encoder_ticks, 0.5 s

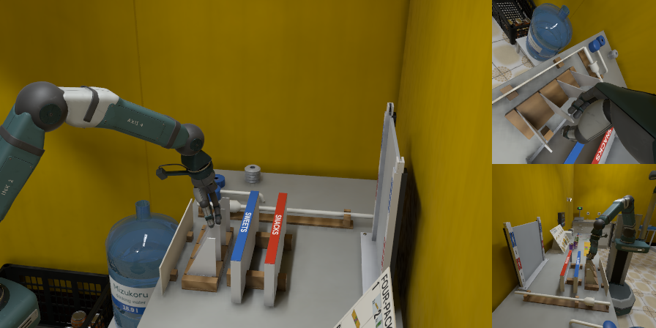R joints 36 30 92 39 -54, 512 -347 154, -34 -36 -87, 90 16 -41, 26, tips 15 26 124, 21 67 125, 4 67 125. Torso joints 581. Base. Camera -696 -841 965, 85 28 -45, 32 -95 0
2454,2386,3094,2493,1429,26,15,26,124,21,67,125,4,67,125,581,0,0,2048

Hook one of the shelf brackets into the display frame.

2449,2439,3103,2431,1434,26,15,26,124,21,67,126,4,68,125,581,0,0,2048
